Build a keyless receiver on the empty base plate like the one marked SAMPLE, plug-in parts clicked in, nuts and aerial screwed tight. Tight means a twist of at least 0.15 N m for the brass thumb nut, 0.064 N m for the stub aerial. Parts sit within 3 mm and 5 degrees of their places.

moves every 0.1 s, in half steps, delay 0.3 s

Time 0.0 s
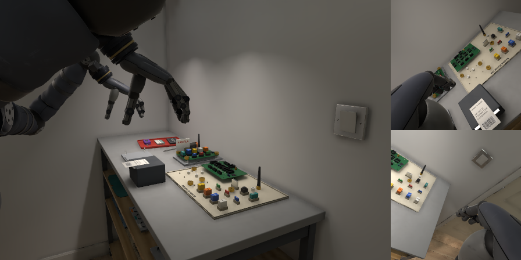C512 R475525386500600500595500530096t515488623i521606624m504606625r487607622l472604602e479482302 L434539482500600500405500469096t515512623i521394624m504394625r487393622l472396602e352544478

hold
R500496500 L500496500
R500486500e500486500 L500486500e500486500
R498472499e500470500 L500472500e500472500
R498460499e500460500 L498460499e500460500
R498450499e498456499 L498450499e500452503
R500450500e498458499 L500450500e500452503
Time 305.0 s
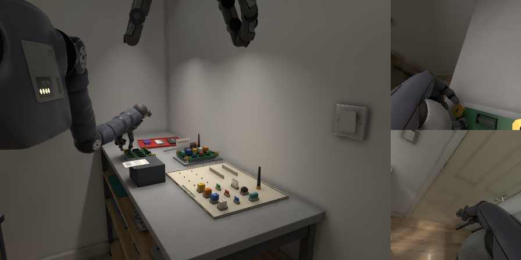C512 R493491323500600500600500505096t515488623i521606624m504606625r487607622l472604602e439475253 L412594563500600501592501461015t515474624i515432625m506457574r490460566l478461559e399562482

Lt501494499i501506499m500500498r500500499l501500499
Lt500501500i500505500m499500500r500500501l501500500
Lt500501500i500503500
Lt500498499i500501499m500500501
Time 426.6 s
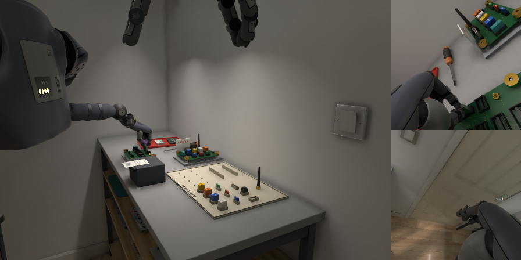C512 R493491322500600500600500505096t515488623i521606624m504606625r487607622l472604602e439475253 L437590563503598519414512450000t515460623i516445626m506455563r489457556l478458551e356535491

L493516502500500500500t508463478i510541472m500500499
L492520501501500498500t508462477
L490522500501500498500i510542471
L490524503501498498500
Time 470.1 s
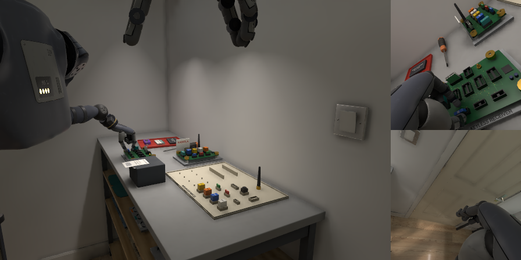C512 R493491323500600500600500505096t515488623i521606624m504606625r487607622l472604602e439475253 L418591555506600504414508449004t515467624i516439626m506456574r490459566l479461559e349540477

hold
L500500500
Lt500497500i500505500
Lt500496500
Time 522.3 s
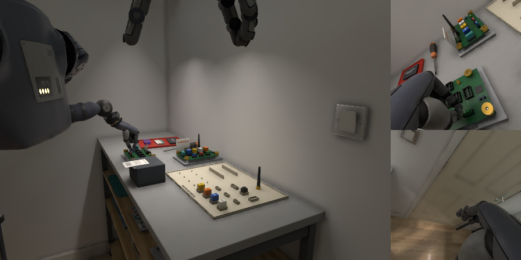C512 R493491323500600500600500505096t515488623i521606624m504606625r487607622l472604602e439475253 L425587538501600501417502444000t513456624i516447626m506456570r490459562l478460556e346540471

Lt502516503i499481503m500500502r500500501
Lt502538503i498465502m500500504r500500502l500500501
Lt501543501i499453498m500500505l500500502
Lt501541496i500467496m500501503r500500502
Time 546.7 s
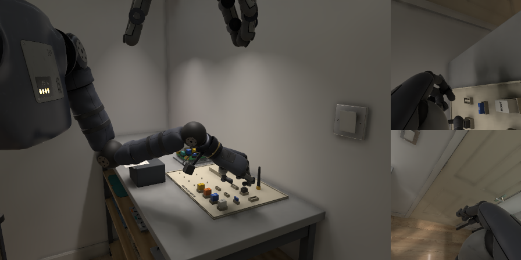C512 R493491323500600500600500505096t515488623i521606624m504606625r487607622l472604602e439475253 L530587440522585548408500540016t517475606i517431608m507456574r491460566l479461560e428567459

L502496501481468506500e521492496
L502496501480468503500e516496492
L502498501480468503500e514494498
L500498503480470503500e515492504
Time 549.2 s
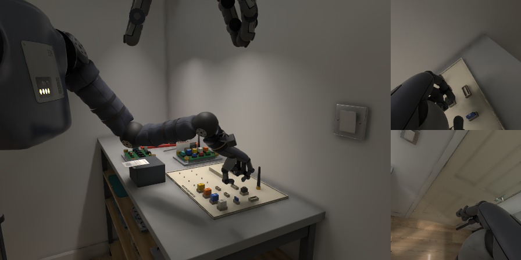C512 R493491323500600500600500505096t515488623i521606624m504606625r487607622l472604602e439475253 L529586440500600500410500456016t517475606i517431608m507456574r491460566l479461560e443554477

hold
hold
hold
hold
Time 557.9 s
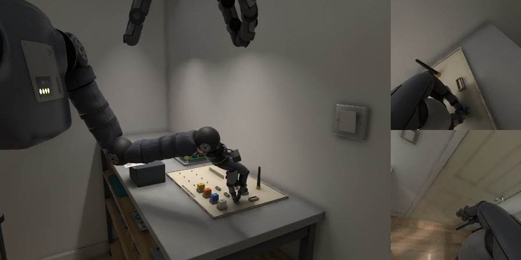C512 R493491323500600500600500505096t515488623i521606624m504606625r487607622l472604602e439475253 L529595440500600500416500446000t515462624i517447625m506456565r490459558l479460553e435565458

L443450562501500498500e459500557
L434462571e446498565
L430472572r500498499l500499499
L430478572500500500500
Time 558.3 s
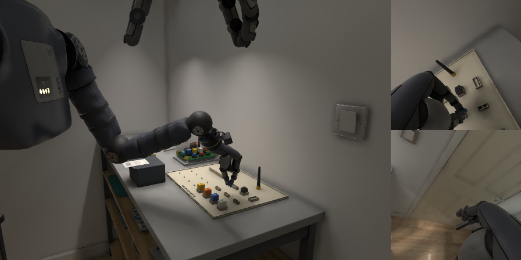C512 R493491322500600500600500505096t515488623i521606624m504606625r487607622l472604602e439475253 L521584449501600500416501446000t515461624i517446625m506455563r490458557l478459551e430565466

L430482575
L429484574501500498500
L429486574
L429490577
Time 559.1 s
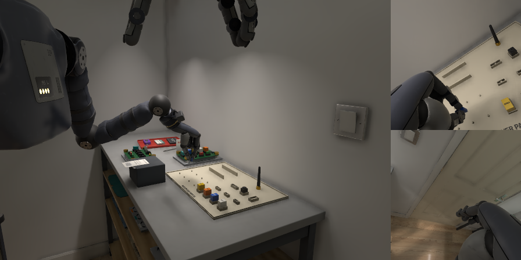C512 R493491323500600500600500505096t515488623i521606624m504606625r487607622l472604602e439475253 L491576480503600501415503447000t515461624i517446625m506455563r490457556l478458550e399559486

L428498576
L428498576501500498500
L429500577
L429502577501500498500e423456482
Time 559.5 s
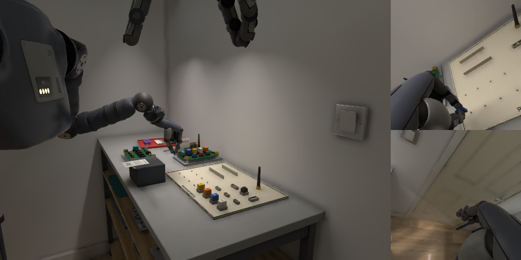C512 R493491323500600500600500505096t515488623i521606624m504606625r487607622l472604602e439475253 L475575496504600502415504447000t515461624i517446625m506455563r490457556l478458550e377550491

L428504576e430456480
L428504576501498498500e441464475
L429506577e459492461
L430508575503500500500e476516452
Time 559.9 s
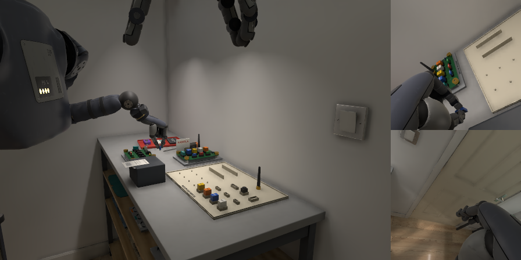C512 R493491323500600500600500505096t515488623i521606624m504606625r487607622l472604602e439475253 L459575513505600502415505448000t515461624i517446625m506455563r490457556l478458550e359541488

L429510574e487522455
L429514574501500498500e490514470
L429518574e488498486
L429520574501500498500e496500492
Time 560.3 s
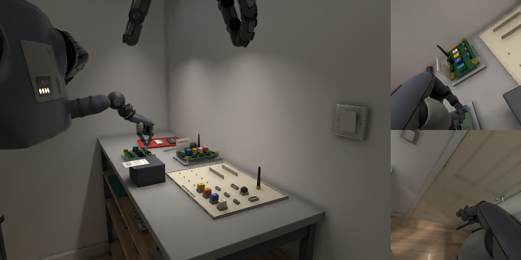C512 R493491323500600500600500505096t515488623i521606624m504606625r487607622l472604602e439475253 L441576532506600503415507447000t515461624i517446625m506455563r490457556l478458550e349539478

L430528572e506512492
L438534566503500500500e508510499
L457538547
L473536529
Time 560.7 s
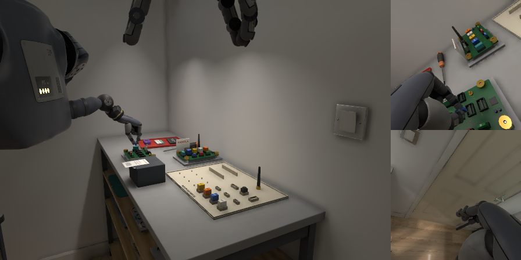C512 R493491323500600500600500505096t515488623i521606624m504606625r487607622l472604602e439475253 L425581548508600503415508447000t515461624i517446625m506455563r490457556l478458550e348540475

L488522513
hold
hold
hold
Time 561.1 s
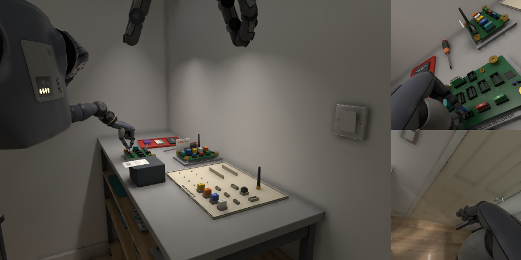C512 R493491323500600500600500505096t515488623i521606624m504606625r487607622l472604602e439475253 L418588555508600504415509447000t515461624i517446625m506455563r490457556l478458550e350541476

hold
L500506500500502500500
L501510498502504501500
L503510500
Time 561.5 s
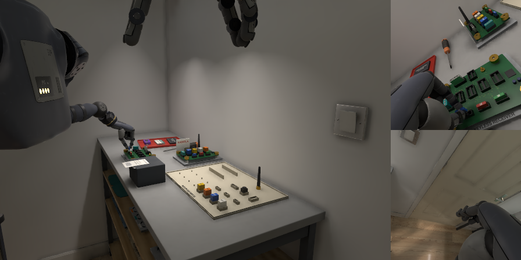C512 R493491323500600500600500505096t515488623i521606624m504606625r487607622l472604602e439475253 L418588555508600505415509447000t515461624i517446625m506455563r490457556l478458550e350541476

hold
L500502500
hold
hold
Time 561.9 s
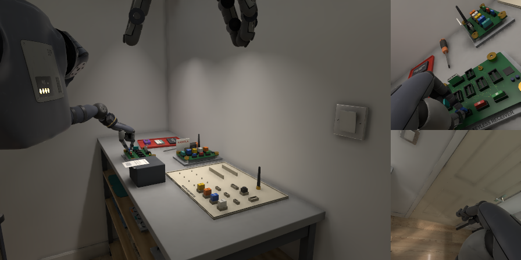C512 R493491323500600500600500505096t515488623i521606624m504606625r487607622l472604602e439475253 L418590555507600505414509449000t515461624i517446625m506455563r490457556l478458550e350542476

L498506499t503486495i502515494
L498512499i502516493
Lt503485494
L500506500499500502500
L499506502
hold
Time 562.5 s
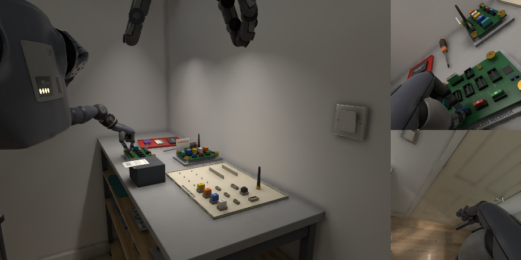C512 R493491323500600500600500505096t515488623i521606624m504606625r487607622l472604602e439475253 L418591555507600505414509449000t516461624i516447625m506455563r490457556l478458550e350542476

hold
L496506499501500498500t504476490i505524488r500500501l500500501
L494508498504500495500t505467483i507532481
L494510498502500494500i507533480
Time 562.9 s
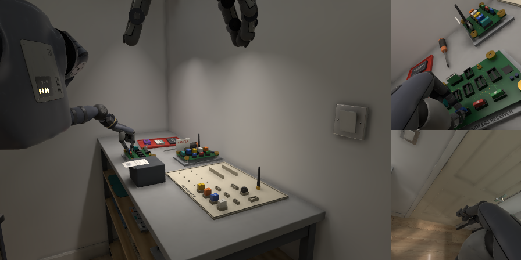C512 R493491323500600500600500505096t515488623i521606624m504606625r487607622l472604602e439475253 L418591555507600505414509449000t516461623i516447625m506455563r490457556l478458550e350542476

L494512498502500494500t505467482r500500499
L493516500i507534479
L493518500501500498500
L496518499501500498500
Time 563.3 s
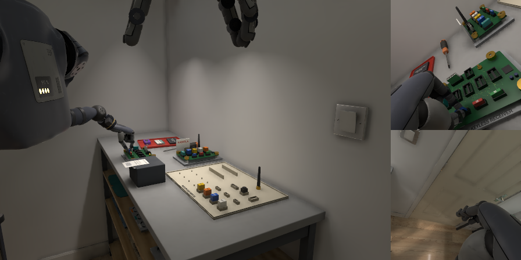C512 R493491322500600500600500505096t515488623i521606624m504606625r487607622l472604602e439475253 L418591555510599507415512449000t515460623i517447625m506455563r490457557l478458551e350543474

hold
hold
L493520502497500500500t506467482i508536477
L492522501498500499500t506466481i508537476
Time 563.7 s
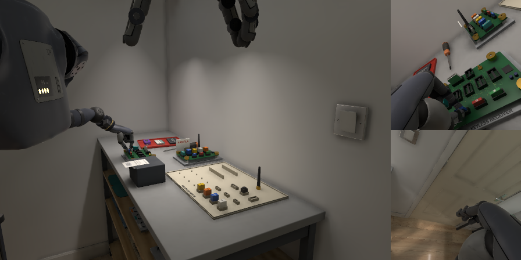C512 R493491322500600500600500505096t515488623i521606624m504606625r487607622l472604602e439475253 L418591555513599510415516450000t516459623i517447625m506455563r490457556l478458551e350544472

L492524501t506465480
L492526501500500500500
Lt505465480
hold
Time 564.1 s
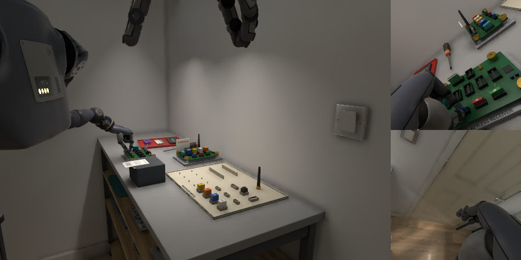C512 R493491322500600500600500505096t515488623i521606624m504606625r487607622l472604602e439475253 L417592555515598510415518450000t516459623i517447625m506455563r490457556l478458551e351545471

L492524501
hold
hold
L494524501
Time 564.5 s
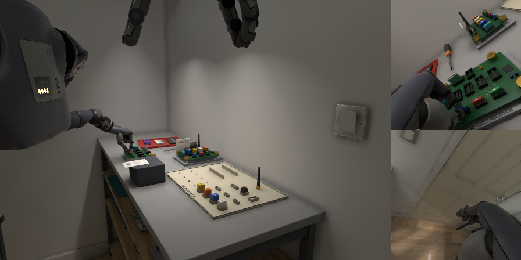C512 R493491322500600500600500505096t515488623i521606624m504606625r487607622l472604602e439475253 L417592555516598511415519450000t515459623i516446625m506455563r490457556l478458551e351545471

L494526501496498505500
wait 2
L494526501496500505500
L496524502t505468482i508536478
L496520502495500504500
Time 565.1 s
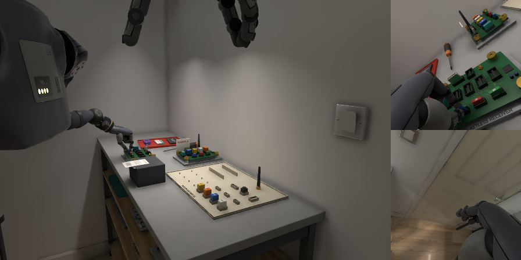C512 R493491322500600500600500505096t515488623i521606624m504606625r487607622l472604602e439475253 L417592555515598511416519450000t515459623i516446625m506455563r490457556l478458551e351545471

L499514502495500504500t504469483i507534479
L499508502t504470484i507534480
L499504502i507533480
L499504502
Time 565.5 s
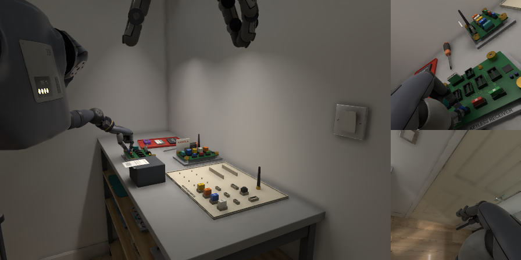C512 R493491322500600500600500505096t515488623i521606624m504606625r487607622l472604602e439475253 L417592555514599509415517449000t515459623i516446625m506455563r490457556l478458551e351545472

L499504502
hold
hold
L500504503499500504500t503476489i505528486l501500499
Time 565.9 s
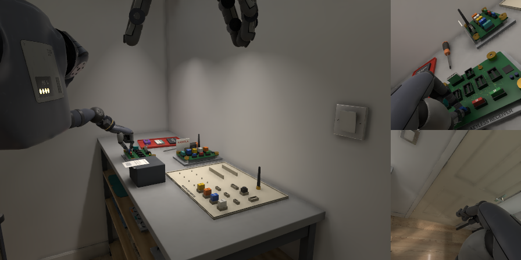C512 R493491323500600500600500505096t515488623i521606624m504606625r487607622l472604602e439475253 L418592555513599508415516449000t515459623i517446625m506455563r490457556l478458551e350544472

Lt503480491i505524488
L500502503498500503500t502483493i503520491
L500502503498500503500t502484494i503518492
Lt502486495i503517493
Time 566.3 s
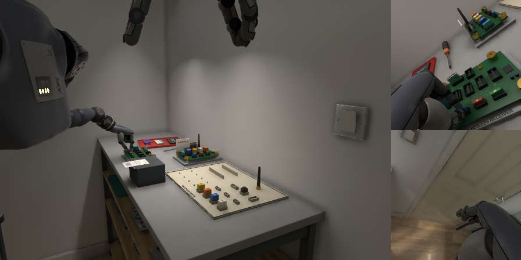C512 R493491322500600500600500505096t515488623i521606624m504606625r487607622l472604602e439475253 L418592555512599508415514449000t515460623i517446625m506455563r490457556l478458551e350544473

Lt500487495i500516493
Lt499488495i498515493
Lt499488496i498514494
Lt502488496i502513495
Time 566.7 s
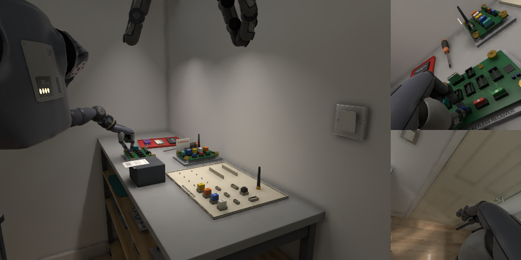C512 R493491323500600500600500505096t515488623i521606624m504606625r487607622l472604602e439475253 L418592555510599507415513449000t517460623i521446626m506455563r490457556l478458550e350543474

Lt502492498i502509497
L500504500499500502500t502494498i501507497
L500502500t502496499i501505498m500500501r500500501l500500501
L500502500499500502500t501497499i500504498m500501502r500501502l500501502
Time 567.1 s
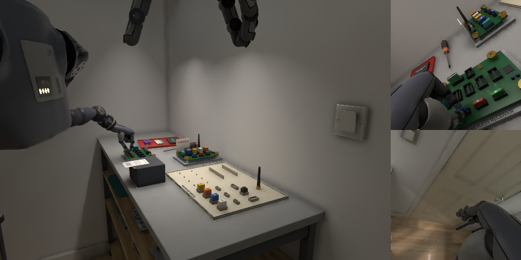C512 R493491323500600500600500505096t515488623i521606624m504606625r487607622l472604602e439475253 L418592555510599507415513449000t515461624i516446625m506455563r490457556l478458550e350543474

L502502501499500502500t501498499i500503499m500501503r500501503l501501503
Lt501498500m500501504r500501503l501501503
Lt501499500i500502500m500501504r500501503l501501503
Lr500501503
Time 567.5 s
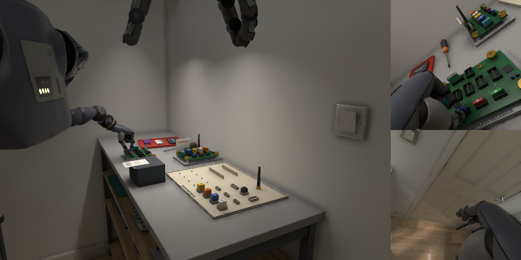C512 R493491323500600500600500505096t515488623i521606624m504606625r487607622l472604602e439475253 L418592555509599506415511449000t515462624i516445625m506456565r490458558l478459552e350543475

Lm500500503l500501502
Lt500499500i500501500m500500501
Lt500499500m500500499r500500499l500500499
Lt500501500i500499500
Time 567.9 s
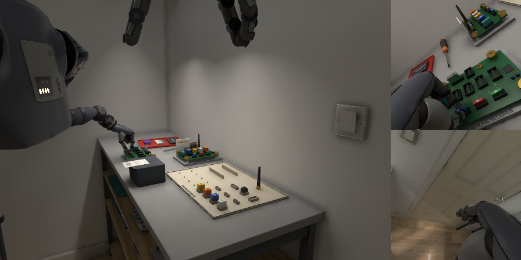C512 R493491323500600500600500505096t515488623i521606624m504606625r487607622l472604602e439475253 L418592555509599506415511449000t515462624i516445626m506457569r490459561l479460555e350543475

Lt500502500i500498500
Lt500504500i499496500
Lt500504500
Lt500502500i499496500m500500502r500500502l500500502
